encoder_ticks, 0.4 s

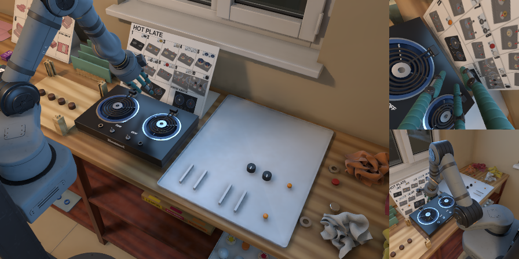R joints -48 60 36 122 -16 -9 88, 621 33 143, 50 -6 -87, 85 21 47, 45. Torso joints 832. Base. Camera -230 -670 982, 62 35 -70, 50 -87 1
1501,2732,2455,3438,1864,1941,3049,45,832,0,0,2048

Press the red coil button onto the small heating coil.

1846,2428,2405,3463,1666,2027,3041,45,831,0,0,2048
